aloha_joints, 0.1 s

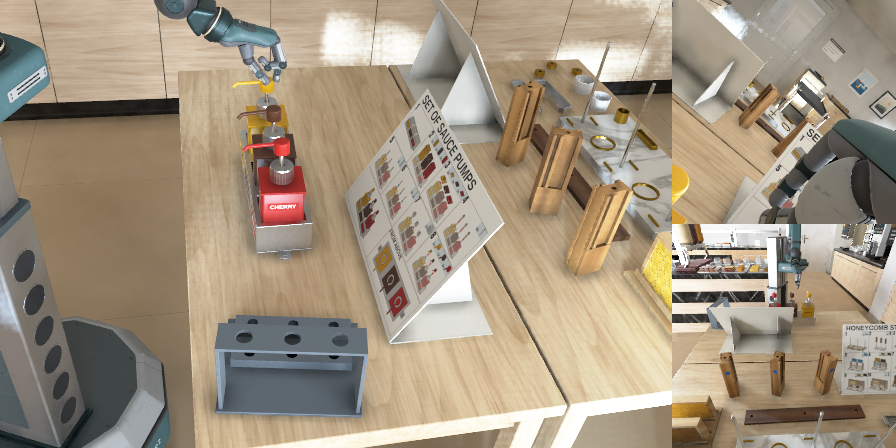R joints 67 23 129 -27 1, 285 -482 1073, 12 -26 -96, 37 -88 28, 0, tips 15 38 124, 16 57 126, 6 44 74. Torso joints 759. Base. Camera -869 -883 1723, 75 16 -64, 26 -96 7
[1.163, 0.410, 2.260, -0.463, 0.010, 0.00, 0.015, 0.038, 0.124, 0.016, 0.057, 0.126, 0.006, 0.044, 0.074, 0.759, 0.000, 0.000, 0.000]

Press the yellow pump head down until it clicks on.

[1.068, 0.478, 2.254, -0.632, 0.025, 0.01, 0.015, 0.037, 0.124, 0.016, 0.057, 0.126, 0.006, 0.044, 0.075, 0.759, 0.000, 0.000, 0.000]
